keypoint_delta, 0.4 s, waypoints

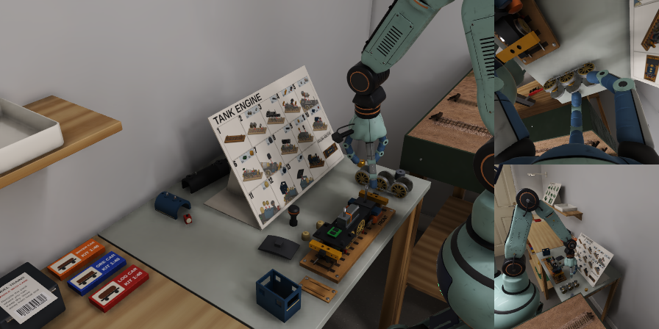R 289 647 1058, 10 99 11, 5 -12 99, 93, tips 0 -111 127, 23 13 147, -23 13 147. Base. Camera 744, -2 52 85, 100 3 0

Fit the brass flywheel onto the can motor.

R510535603447506516553494492t500500500i500500500m500500500 B500500500
